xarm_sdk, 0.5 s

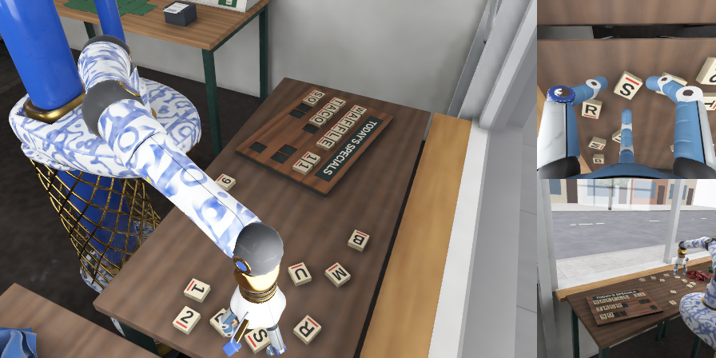R 598 -310 47, -1 0 -100, -87 49 1, 63, tips 0 -39 147, 34 20 146, -34 20 147. Base. Camera 768 -626 777, -31 65 -69, 90 44 0
arm.set_servo_cartesian([598.0, -310.1, 47.0, 179.6, 0.0, -119.6])
arm.set_gripper_position(375)
arm.move_thumb(0.0, -38.9, 146.6)
arm.move_index(34.0, 20.0, 146.5)
arm.move_middle(-34.2, 20.1, 146.9)
base.move(0.0, 0.0, 0.0)

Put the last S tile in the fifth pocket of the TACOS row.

arm.set_servo_cartesian([602.4, -310.5, 18.2, 179.7, 0.0, -119.2])
arm.set_gripper_position(245)
arm.move_thumb(0.0, -30.2, 146.6)
arm.move_index(27.5, 15.7, 146.5)
arm.move_middle(-26.3, 15.3, 146.4)
